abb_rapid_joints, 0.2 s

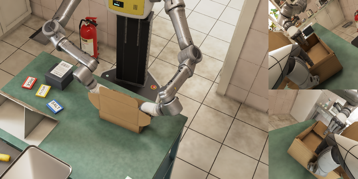R joints 60 26 -61 83 84 -55 -32, 648 57 864, 1 7 -100, 3 100 7, 0, tips 17 39 134, 18 60 134, 7 49 66, -11 46 60. L joints 48 40 -27 63 99 -91 -81, 680 281 873, -2 -15 -99, 16 97 -16, 13, tips 16 -32 133, 16 -76 135, 7 -48 74, -11 -44 68. Torso joints 753. Base. Camera 1778 466 2362, -64 -15 -75, -28 96 5
T_ROB_R: MoveAbsJ [59.9,26.0,-61.3,83.3,84.2,-54.8,-31.8], vmax, fine, tool0;
T_ROB_R: g_MoveTo 0.0;
T_ROB_R: Set_thumb [16.7,39.0,133.6];
T_ROB_R: Set_index [17.7,59.9,134.0];
T_ROB_R: Set_middle [7.0,49.4,65.9];
T_ROB_R: Set_ring [-10.7,46.3,59.8];
T_ROB_L: MoveAbsJ [48.1,40.3,-27.4,63.2,98.6,-91.1,-81.0], vmax, fine, tool0;
T_ROB_L: g_MoveTo 13.4;
T_ROB_L: Set_thumb [15.6,-32.4,133.4];
T_ROB_L: Set_index [16.4,-75.7,135.0];
T_ROB_L: Set_middle [6.7,-48.4,73.7];
T_ROB_L: Set_ring [-10.8,-44.2,67.6];
Set_torso [752.7];
Set_base [0.0,0.0,0.0];

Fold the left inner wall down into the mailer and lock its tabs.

T_ROB_R: MoveAbsJ [59.5,25.7,-61.4,82.5,84.5,-54.8,-32.5], vmax, fine, tool0;
T_ROB_R: Set_thumb [15.7,50.9,129.5];
T_ROB_R: Set_index [19.7,48.7,129.4];
T_ROB_R: Set_middle [6.9,48.7,67.8];
T_ROB_R: Set_ring [-10.7,46.3,60.2];
T_ROB_L: MoveAbsJ [48.5,39.7,-26.9,59.7,99.5,-92.0,-82.7], vmax, fine, tool0;
T_ROB_L: g_MoveTo 0.0;
T_ROB_L: Set_thumb [15.4,-36.2,132.8];
T_ROB_L: Set_index [16.7,-69.0,133.9];
T_ROB_L: Set_middle [6.6,-47.5,75.8];
T_ROB_L: Set_ring [-10.9,-44.4,68.2];
Set_torso [751.9];
Set_base [-0.1,0.0,0.0];
